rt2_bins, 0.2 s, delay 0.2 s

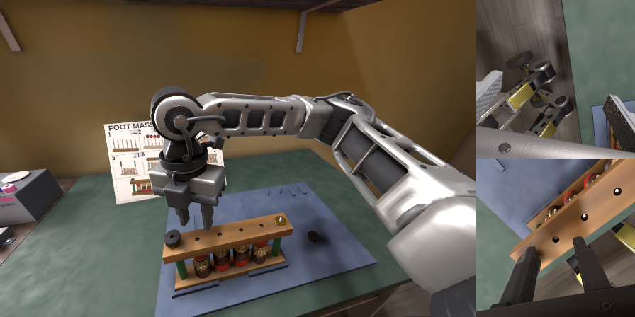R 357 -81 943, 0 0 -100, -68 -74 0, 38. L 289 281 1016, 0 0 -100, 79 -62 0, 110. Base. Camera 119 -43 1216, 76 -41 -51, -48 -88 0

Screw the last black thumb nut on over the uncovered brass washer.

0 121 90 127 127 128 137 166 128 128 128 128 128 212 0 128 128 128
